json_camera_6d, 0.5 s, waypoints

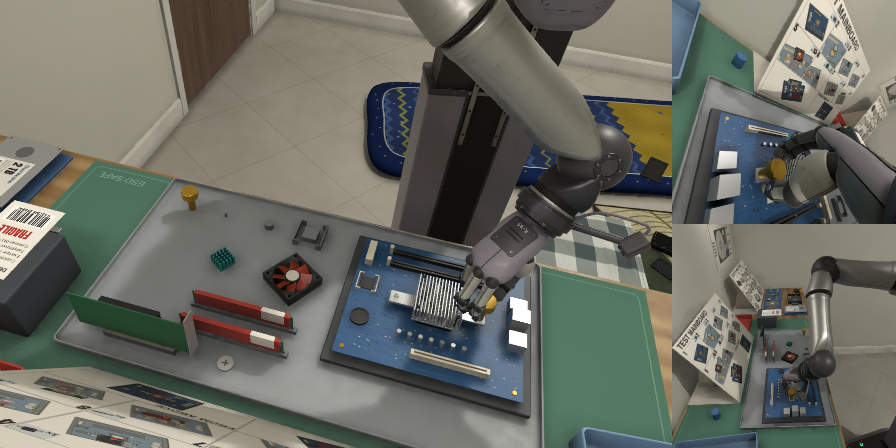R 181 93 602, -6 69 73, -85 34 -39, 30, tips 12 18 104, 20 61 105, 5 60 105, -8 34 56. Base. Camera 1361, 6 -69 -73
{"arm": {"position": [0.181, 0.093, 0.602], "rotation": [0.518, 0.641, -0.567, -0.854, 0.344, -0.391], "gripper": 0.030, "thumb": [0.012, 0.018, 0.104], "index": [0.020, 0.061, 0.105], "middle": [0.005, 0.060, 0.105], "ring": [-0.008, 0.034, 0.056]}, "base": [0.000, 0.000, 0.000]}

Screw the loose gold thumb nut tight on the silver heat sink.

{"arm": {"position": [0.181, 0.092, 0.603], "rotation": [0.984, -0.086, 0.158, 0.170, 0.728, -0.665], "gripper": 0.030, "thumb": [0.012, 0.018, 0.105], "index": [0.020, 0.060, 0.105], "middle": [0.005, 0.060, 0.105], "ring": [-0.009, 0.034, 0.055]}, "base": [0.000, 0.000, 0.000]}
